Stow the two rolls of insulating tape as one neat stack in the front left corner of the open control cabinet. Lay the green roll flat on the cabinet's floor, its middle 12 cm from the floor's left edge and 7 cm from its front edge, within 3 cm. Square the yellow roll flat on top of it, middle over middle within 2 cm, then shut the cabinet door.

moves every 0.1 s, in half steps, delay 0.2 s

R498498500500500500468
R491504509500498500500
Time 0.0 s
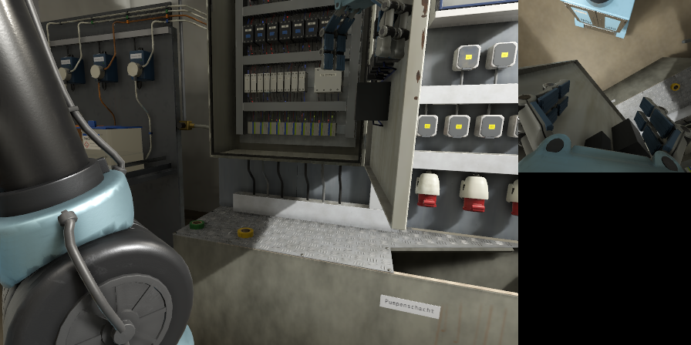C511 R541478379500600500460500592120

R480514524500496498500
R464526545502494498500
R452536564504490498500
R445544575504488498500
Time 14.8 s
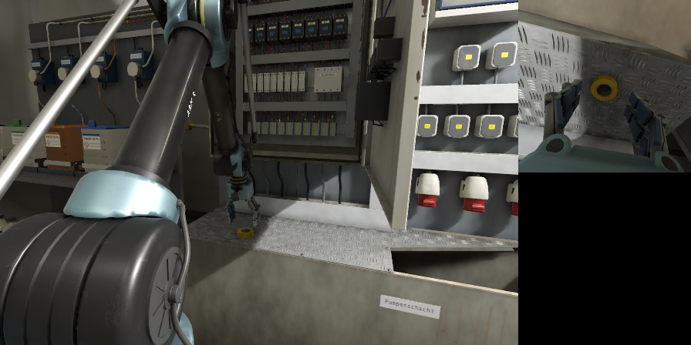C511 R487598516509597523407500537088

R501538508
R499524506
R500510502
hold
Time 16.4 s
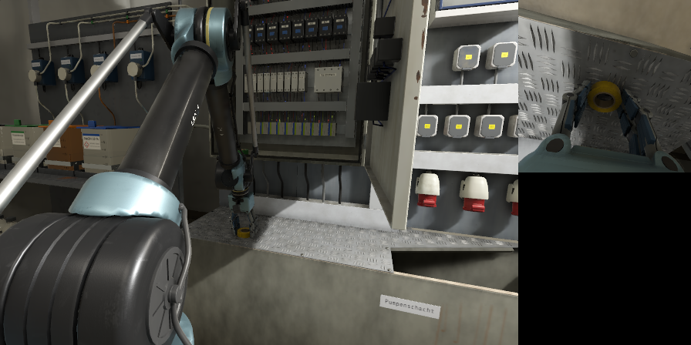C511 R488608519509597523407500537059

R488432473
R485414467
R483404468
R480402474
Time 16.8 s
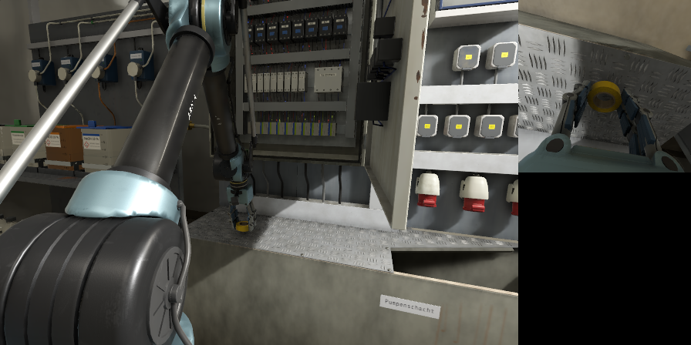C511 R487597515509597523407500537059

R480400480
R479398486
R478398496
R478398504
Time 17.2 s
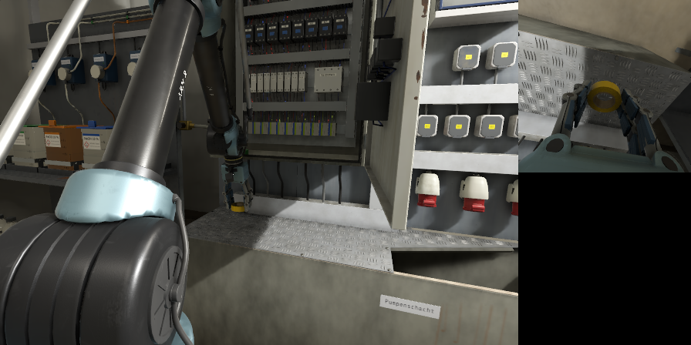C511 R483576509509597522407500537059

R477398508
R475398508
R475398508
R477398510
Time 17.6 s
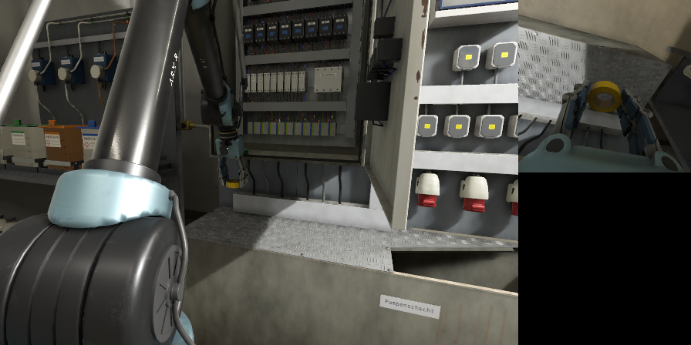C511 R477551510509597522407500537059

R479398514
R480400520
R488410539
R501424560
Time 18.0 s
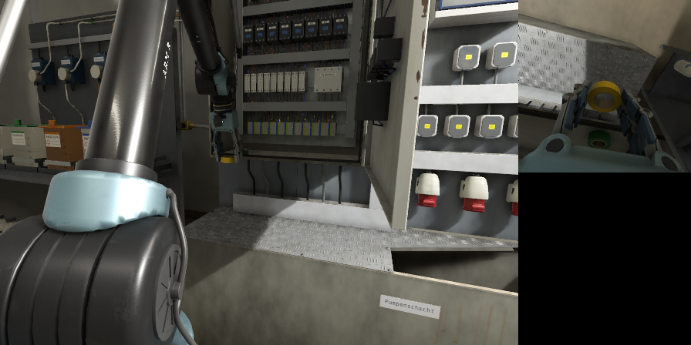C511 R474531512509597522407500537059

R517454582
R528482593
R534500595
R532508589
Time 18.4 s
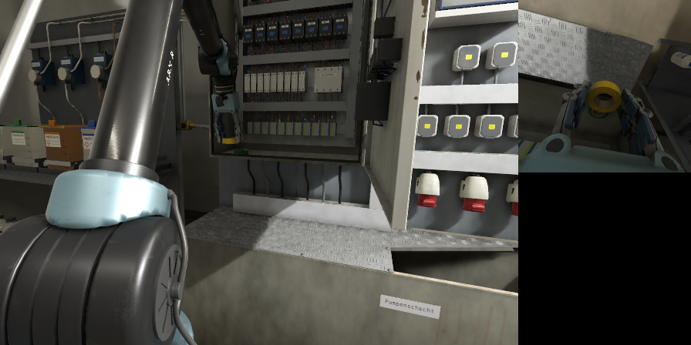C511 R475518526509597522407500537059

R526522569
R518532548
R510530527
R503524510
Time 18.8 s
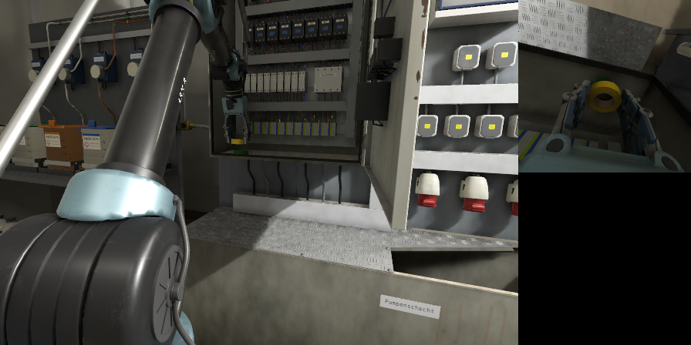C511 R482521543509597522407500537059

R500516502
R498514500
R498508500
hold
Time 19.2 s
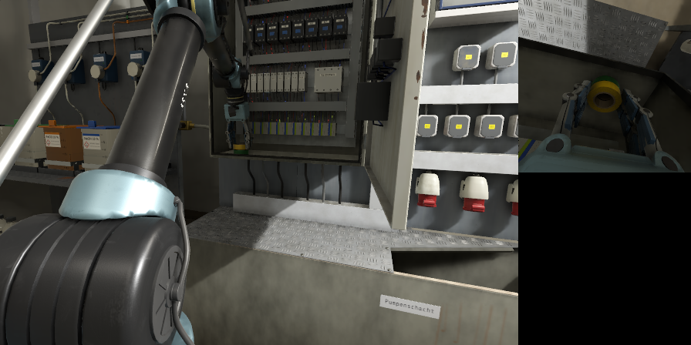C511 R483527545509597523407500537059

hold
R498498500
hold
hold
hold
R498498498500500500529
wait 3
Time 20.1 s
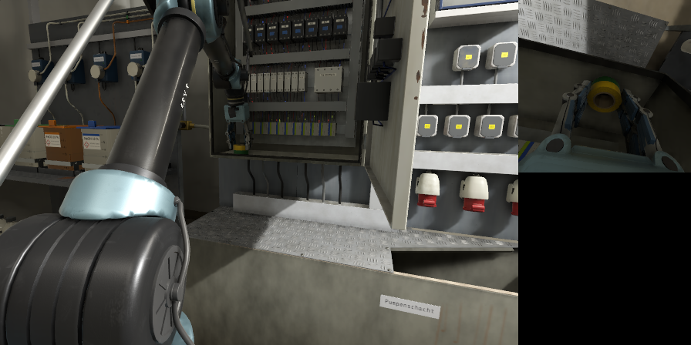C511 R483527545509597523407500537061

R498492498
R495478491
R490468475
R483466446
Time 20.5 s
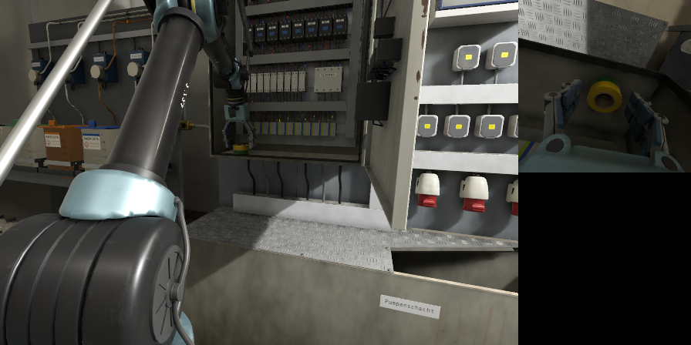C511 R483526545509597523407500537088

R479470424
R478478410
R480488406
R480490408
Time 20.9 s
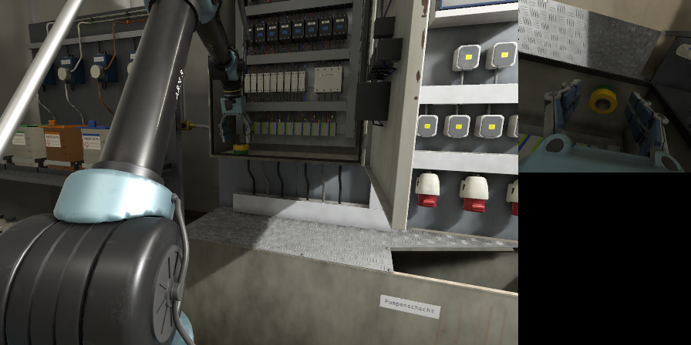C511 R480520535509597523407500537088

R479492416
R482492428
R485494444
R489496461
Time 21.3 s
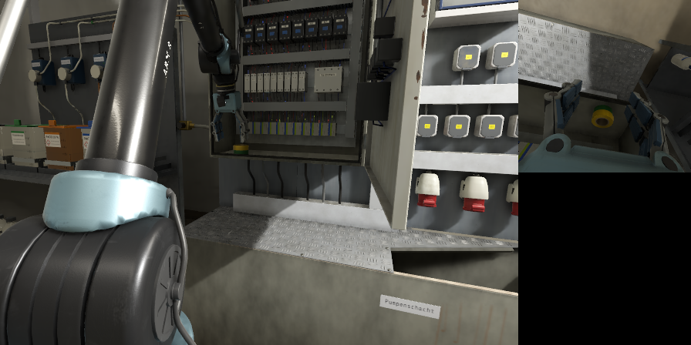C511 R475518513509597523407500537088

R492496477
R497496490
R498498498
hold
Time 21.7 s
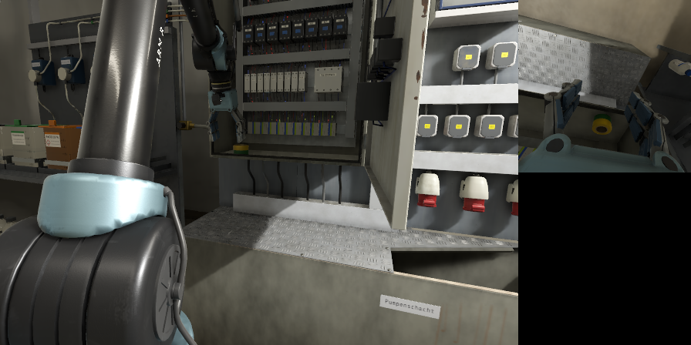C511 R474517506509597523407500537088

hold
R504498478500498500460
R510498453502496500460
R517498425504492498460
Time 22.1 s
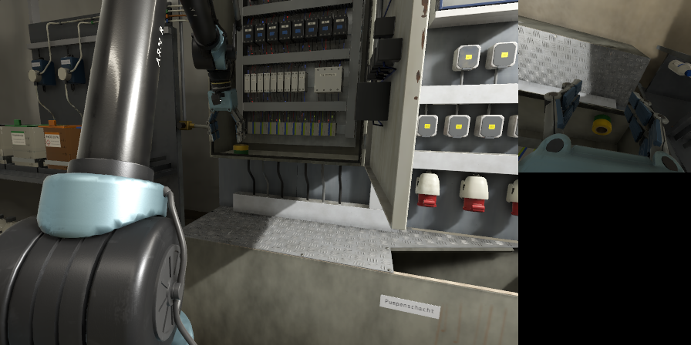C511 R474517506509597523407500537088

R522500408504490498460
R527498396504490500460
R527498396504490500466
R525498396502490498500
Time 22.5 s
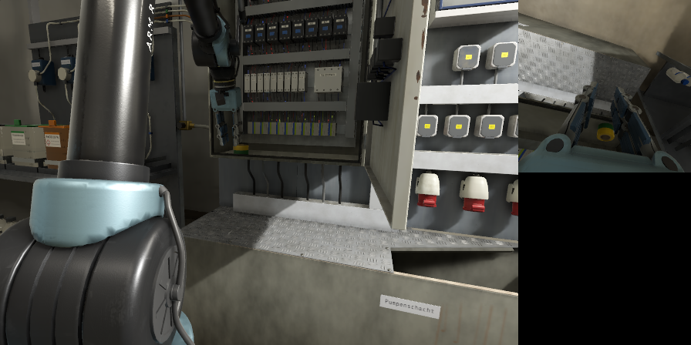C511 R479517488508596526405499531025

R526500394502490498500
R525498396504490498500
R525498396504490498500
R525498396502490498500
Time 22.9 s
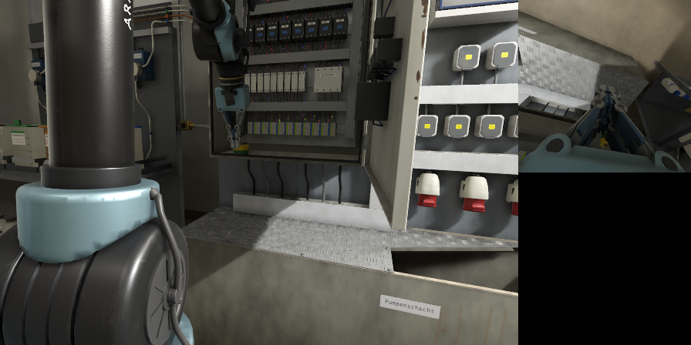C511 R485517465506595530403498523000

R525498396502490500500
R527500396504490500500
R527500396504490498500
R525498396502490498500
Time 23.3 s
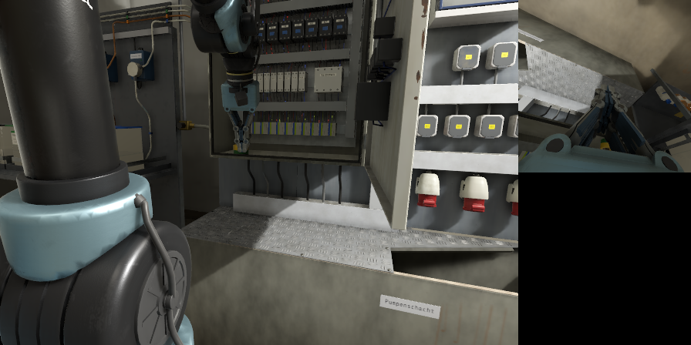C511 R491517443503594533401498516000

R525498396502490498500
R525498396504490498500
R525498396504490498500
R525498396502490498500
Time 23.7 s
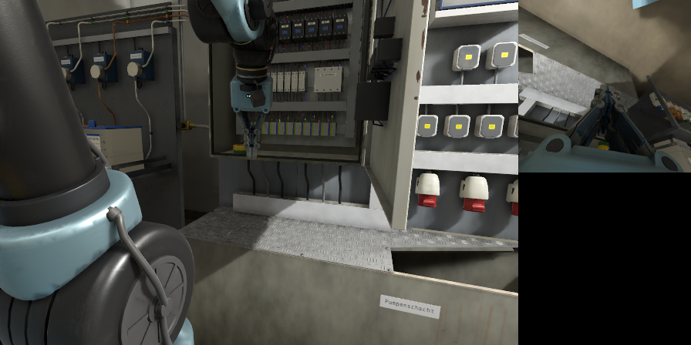C511 R497517420500593537400498507000

R525500398502490498500
R525498400502490498500
R525498402502492498500
R525498406502492498500
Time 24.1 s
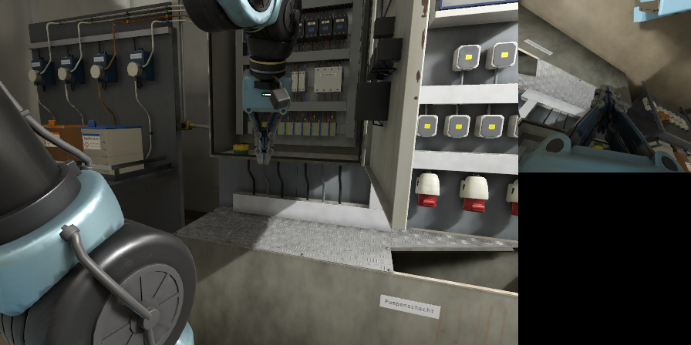C511 R503517397498592540400498499000

R524498410502492498500
R524498416502492498500
R523498420502492498500
R523498422502492498500
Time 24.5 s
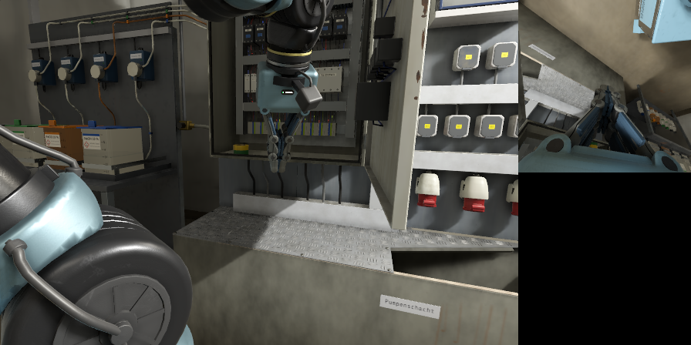C511 R509518374495590543400498492000

R525498424502494500500
R529498428502494500500
R533498429502494500500
R537498429504494500500
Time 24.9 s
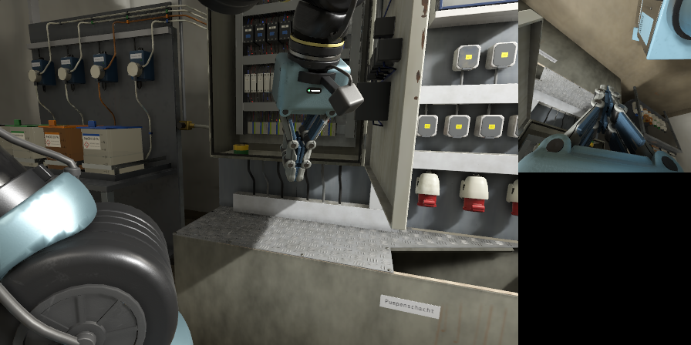C511 R515518358493588546401499486000

R541498427506494501500
R551500426506494501500
R563502423508494501500
R577504427512496503500
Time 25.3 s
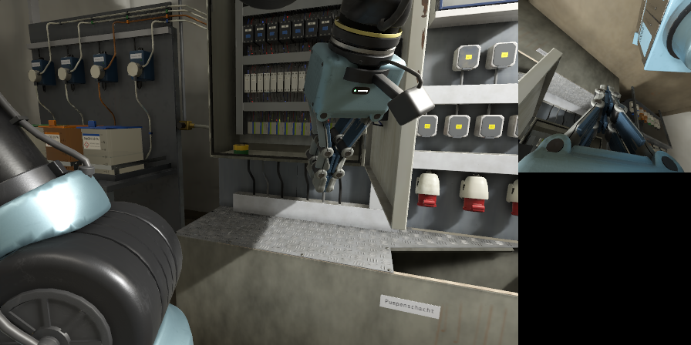C511 R522518344491586550402500482000

R586506437516498505500
R592506454518498506500
R597508473518498504500
R595508496520500504500
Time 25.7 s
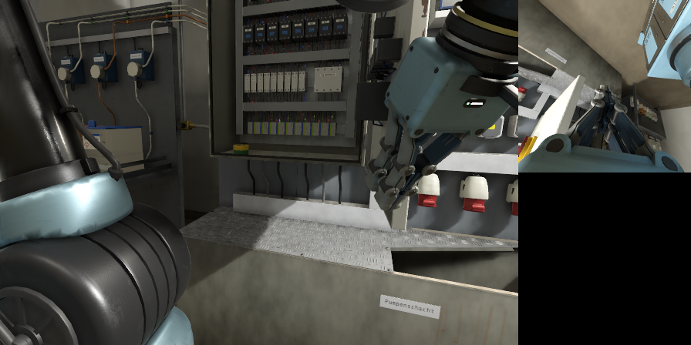C511 R539520331488579560402500480000

R581506535520500504500
R563504564518500504500
R540502572512500503500
R524500564508502503500
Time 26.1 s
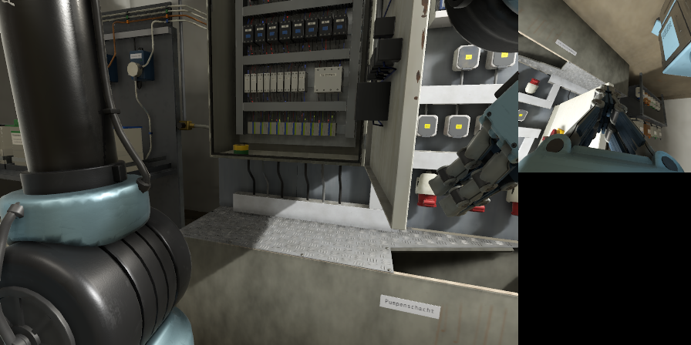C511 R558522334485569571402500479000

R512498547506502501500
R505496529
R501496512
R500496502502500500500
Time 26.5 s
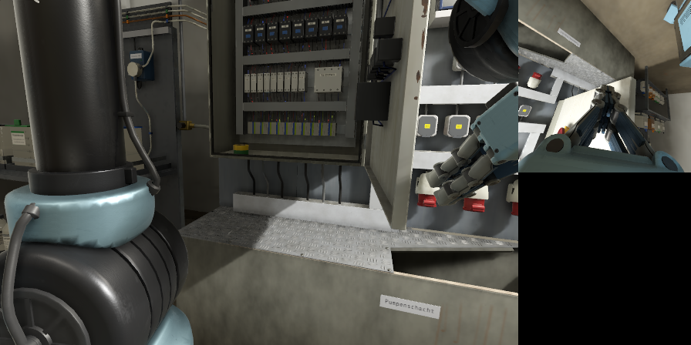C511 R564523346484565574402500479000

hold
hold
R484498503
R469498507
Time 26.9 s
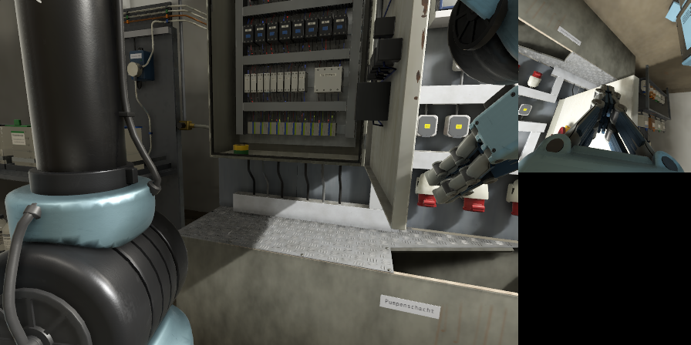C511 R564522347484564575402500479000

R461498509500502498500
R459498508
R455496510500502500500
R445496513
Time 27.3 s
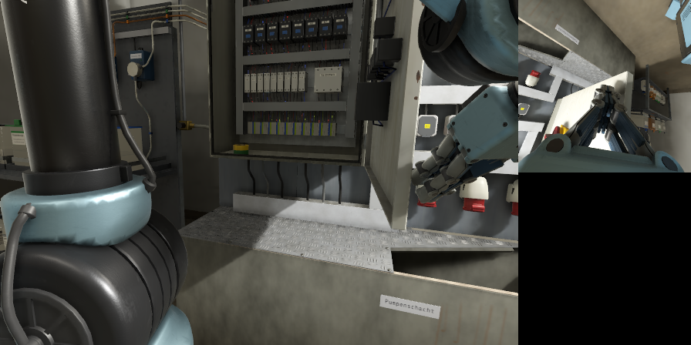C511 R557523349485564575402500480000

R434498516498502500500
R422498521498504500500
R409498530496504500500
R400496537494504499500
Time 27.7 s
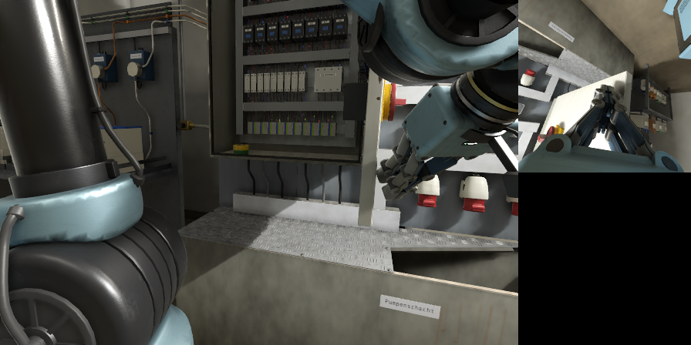C511 R544522353487565575401500483000

R400496543494504499500
R400496545494506499500
R405496548494506497500
R409496550494504497500
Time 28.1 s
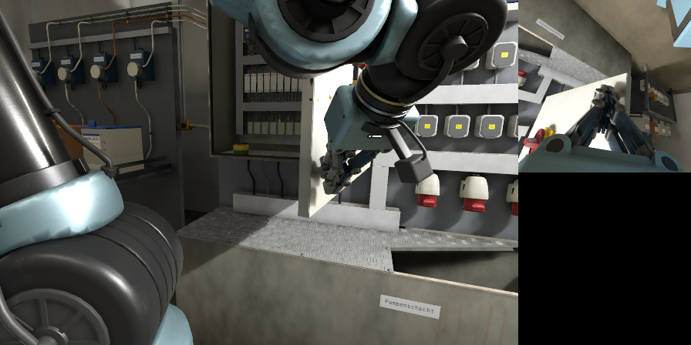C511 R526522361490569572401500486000

R421496547494504499500
R432496542496504500500
R440494541498502500500
R444494541498502500500
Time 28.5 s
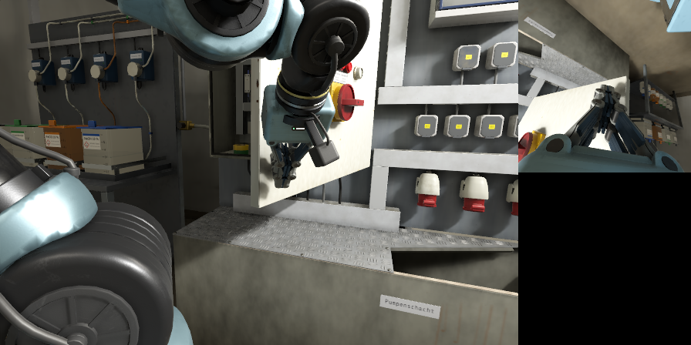C511 R508522372493573568400500490000

R450494542496504500500
R452496540496504500500
R452496542498502500500
R452494544498502500500
